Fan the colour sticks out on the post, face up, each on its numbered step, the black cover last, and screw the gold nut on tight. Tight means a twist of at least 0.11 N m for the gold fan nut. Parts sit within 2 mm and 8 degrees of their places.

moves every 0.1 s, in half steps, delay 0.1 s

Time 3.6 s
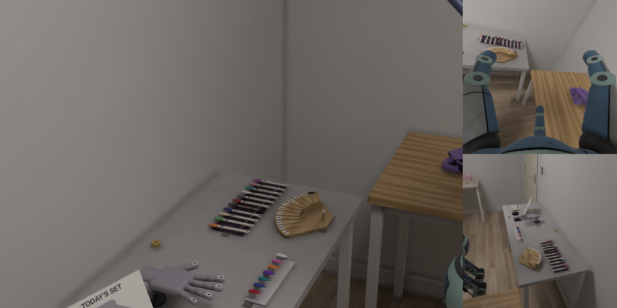C524 R672656654431530566572519567142t500418647i571541647m429541647e668567593

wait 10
B502498500
B508492500
B517485500
B525478500
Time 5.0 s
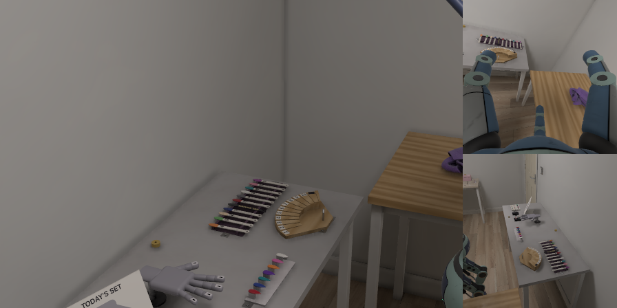C524 R671656656431529566572519567142t500418647i571541647m429541647e668567595

B530473500
B534469500
B535467500
B534468500
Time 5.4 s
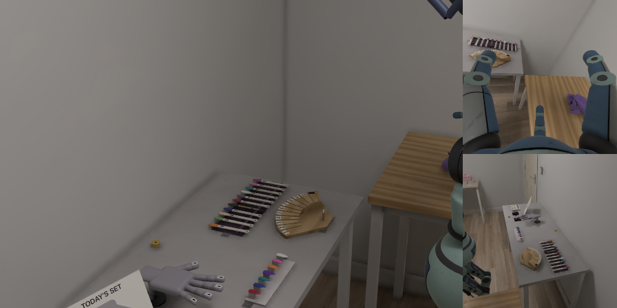C524 R664656674431529566572519567142t500418647i571541647m429541647e662567610

B532471500
B528475500
B521481500
B513488500
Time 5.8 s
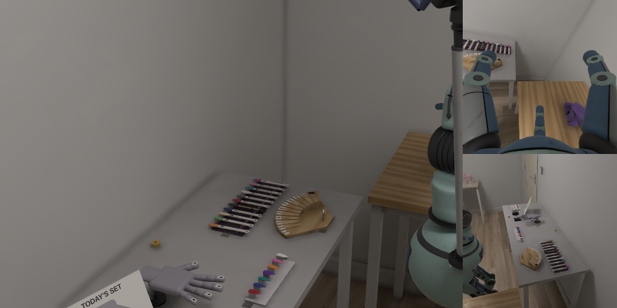C524 R658657692431530566572519567142t500418647i571541647m429541647e656567628

hold
hold
hold
hold
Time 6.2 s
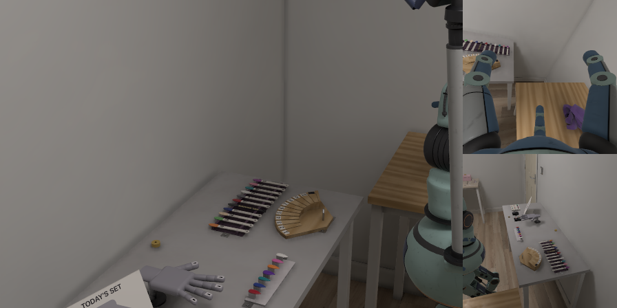C524 R657656694431529566572519567142t500418647i571541647m429541647e654567633

hold
hold
hold
hold
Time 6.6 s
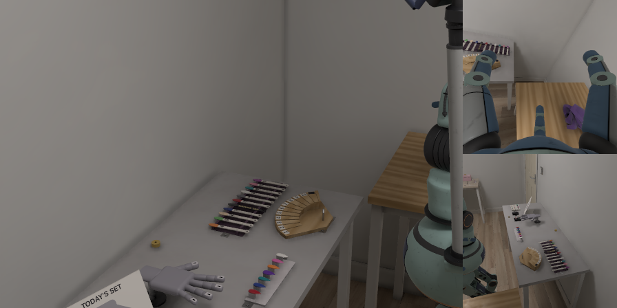C524 R657656694431530566572519567142t500418647i571541647m429541647e654567633

R494504501500496497500t500512500i490494500m510494500
R486510502498492493500
R478520504498484489500t500510499i491495499m509495499
R468526504497478483500t500507499i491495499m509495499
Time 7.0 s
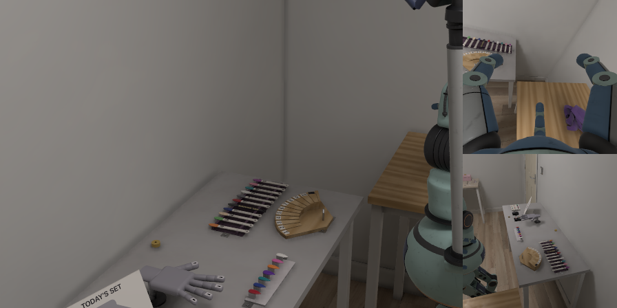C524 R655658694429533562569517570125t500429647i561535647m439535647e654567633

R458536504496470478500t500506500i490495500m510495500
R449542502498462472500t500505500i490494500m510494500
R446546503499456467500t500506500i489494500m511494500
R446548503500452466500t500507500i490494500m510494500
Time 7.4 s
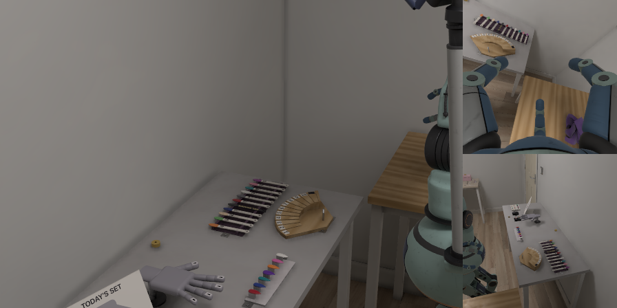C524 R645667694423547543552507585103t500437647i550529647m450529647e651568637

R449546502505450466500t500508500i490494500m510494500
R454544501506448468500t500509500i490494500m510494500
R458542504508448469500t500509500i490494500m510494500
R461538506511450471500t500509500i490494500m510494500
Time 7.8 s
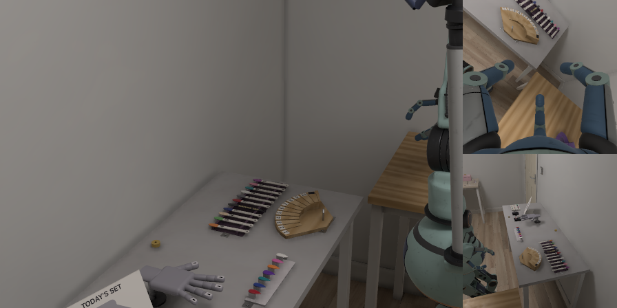C524 R636676694425564518520496598081t500446647i539523647m461523647e644569643

R461536509513448472500t500511500i490494500m510494500
R462532512514448473500t500512500i489494500m511494500
R462530515515448476500t500512500i489494500m511494500
R461528519516448477500t500512500i489494500m511494500
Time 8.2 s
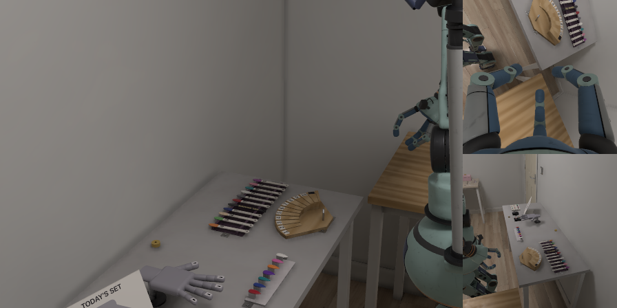C524 R626686696439579496474486596049t500461647i525515647m475515647e638570648

R459524522518446479500t500512500i489494500m511494500
R455522524519446481500t500512500i495497500m505497500
R453520527520446483500t500512500i495497500m505497500
R448518531522446484500t500507500i498499499m502499499
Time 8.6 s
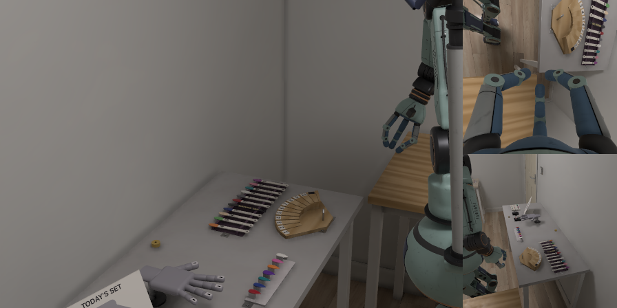C524 R617691701457589485435481574023t500476647i515509647m485509647e630572651

R442516532522448486500t500507496i487492493m513492493
R436516533521446488500t500505500i499499500m501499500
R431514534520444490500t500509497i490494495m510494495
R426510533521444491500t500517491i481489486m519489486
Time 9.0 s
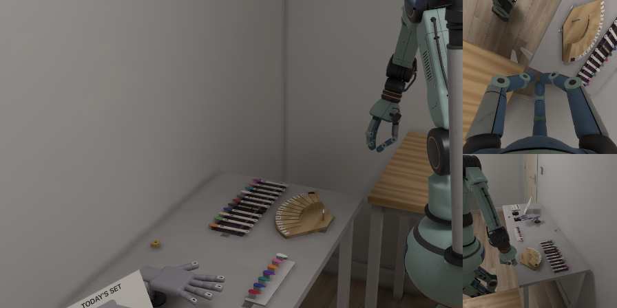C524 R604695708473595485410480538007t500485645i509505645m491505645e622574654

R418510532522444494500t500499501i505503502m495503502
R409508530521444495500
R404508527519446494500
R401508524519446494500i503502502m497502502
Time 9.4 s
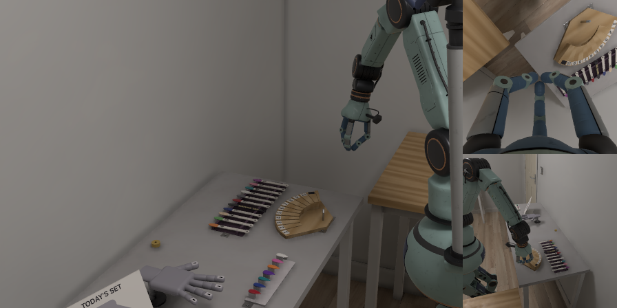C524 R586697715484598491402483493009t500487646i511506645m489506645e612578657

R398508517518448499500t500499501
R397508512516450499500
R397510509514452498500
R395512505513454499500
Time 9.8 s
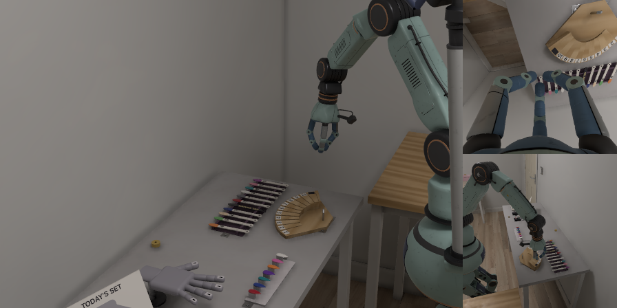C524 R563699719490599498412490454013t500485647i513507647m487507647e601583658

R397516499510456500500
R399518496508458499500
R401524493508460499500
R407530489505462496500
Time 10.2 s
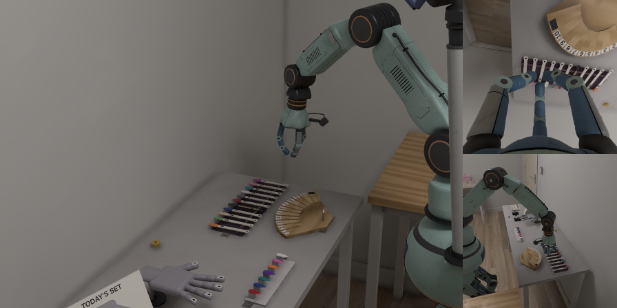C524 R540703719491600502432495427013t500485647i512507647m487507647e590590659

R419538486501468496500
R431546487498474496500
R451554489497480498500
R467556491495486496500
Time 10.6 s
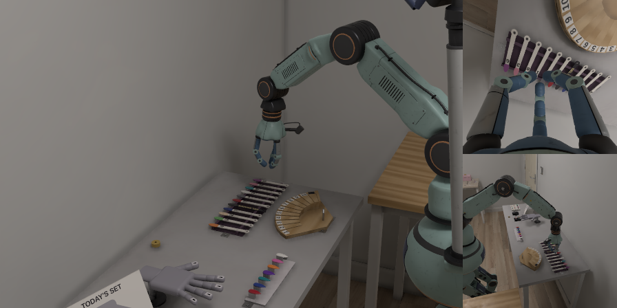C524 R523712716495600500451498413013t500485647i512507647m488507647e579601661

R480554493495492496500
R488550496497496498500
R497540498498498499500
R501532498498500499500
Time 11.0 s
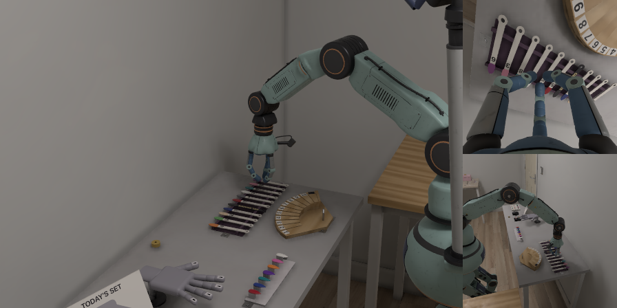C524 R520722715498600497455496411013t500485647i512507647m488507647e573612664

R501522498
R500514500
hold
hold
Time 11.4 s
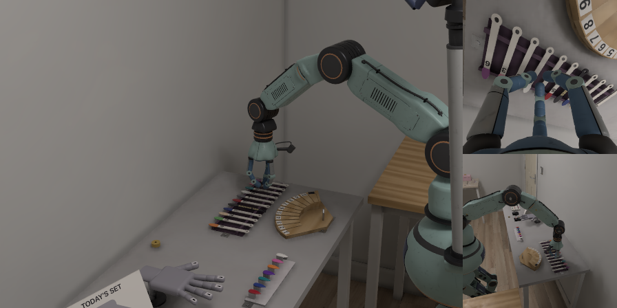C524 R520728714498600496455496411013t500485647i512507647m488507647e571615666

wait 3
R500502500
R500506500
R498508499
R497508498
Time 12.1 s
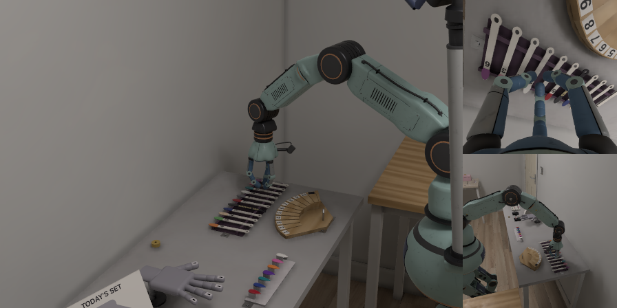C524 R520728714498600496455496411013t500485647i512507647m488507647e571616666

R498508499
R498508499500498500500
R497508500
R497508500
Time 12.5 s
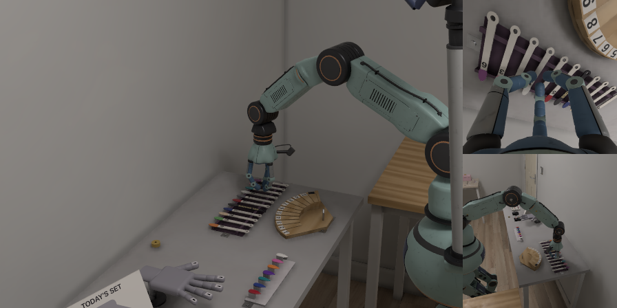C524 R519730714498600496456496410013t500485647i512507647m488507647e571617666

R498508499
R497508498
R497508498
R497508500
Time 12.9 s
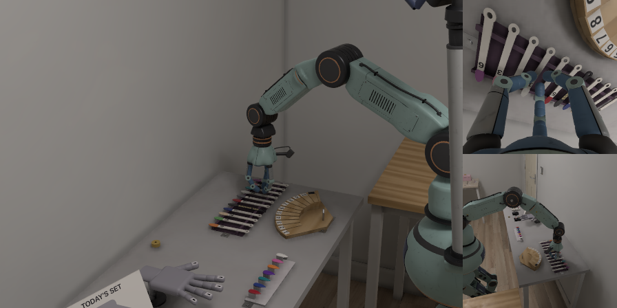C524 R519731714498600496456496410013t500485647i512507647m488507647e570618666

R497508500
R498508499
R498508499
R498508499
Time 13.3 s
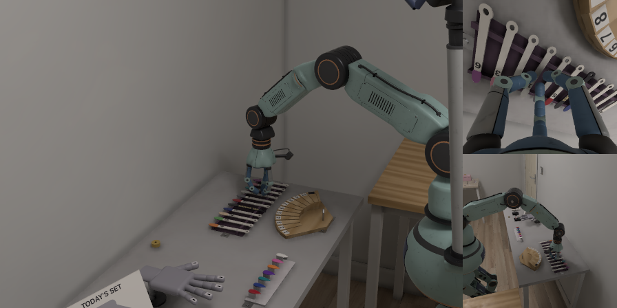C524 R518733714498600496456496410013t500485647i512507647m488507647e570620666

R500506500
R500504500
R501504498
R500504500
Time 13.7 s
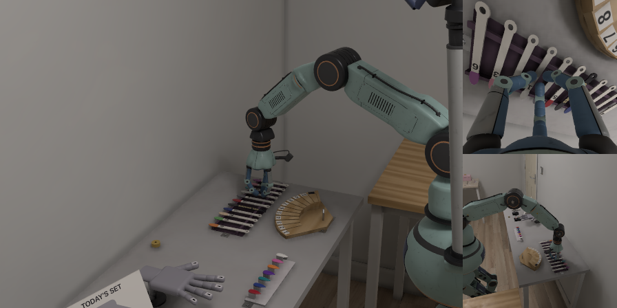C524 R518735714498600496456496410013t500485647i512507647m488507647e569621667

R500504500
R500506500
hold
R500498500
